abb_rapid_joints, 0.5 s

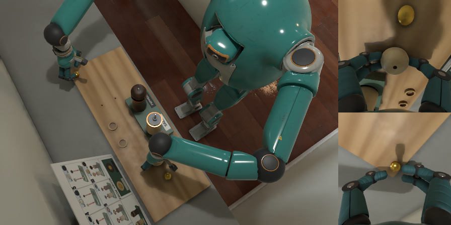R joints 100 47 -106 53 115 -69 -18, 619 -271 46, 0 0 -100, 77 63 0, 28, tips 0 -23 130, 12 22 131, -12 21 131. L joints 84 55 -78 89 -94 77 61, 518 202 24, 0 0 -100, 99 17 0, 48, tips 0 34 134, 12 -31 131, -12 -31 131. Torso joints 466. Base. Camera 647 326 1010, -25 -24 -94, -84 54 9
T_ROB_R: MoveAbsJ [100.1,46.7,-105.8,53.4,115.0,-68.6,-17.6], vmax, fine, tool0;
T_ROB_R: g_MoveTo 27.5;
T_ROB_R: Set_thumb [0.0,-23.1,129.6];
T_ROB_R: Set_index [11.5,21.6,130.6];
T_ROB_R: Set_middle [-11.5,21.4,130.8];
T_ROB_L: MoveAbsJ [83.8,55.1,-77.5,88.6,-94.0,77.2,61.4], vmax, fine, tool0;
T_ROB_L: g_MoveTo 48.0;
T_ROB_L: Set_thumb [0.0,34.0,133.7];
T_ROB_L: Set_index [11.5,-31.3,131.4];
T_ROB_L: Set_middle [-11.5,-30.8,131.1];
Set_torso [466.3];
Set_base [0.0,0.0,0.0];

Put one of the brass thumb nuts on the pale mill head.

T_ROB_R: g_MoveTo 27.4;
T_ROB_R: Set_thumb [0.0,-23.0,129.2];
T_ROB_R: Set_index [11.5,21.9,131.1];
T_ROB_R: Set_middle [-11.5,21.3,130.9];
T_ROB_L: MoveAbsJ [85.8,56.5,-76.3,90.1,-92.1,79.7,61.8], vmax, fine, tool0;
T_ROB_L: g_MoveTo 33.0;
T_ROB_L: Set_thumb [0.0,26.9,131.1];
T_ROB_L: Set_index [11.5,-26.2,129.6];
T_ROB_L: Set_middle [-11.5,-26.8,129.0];
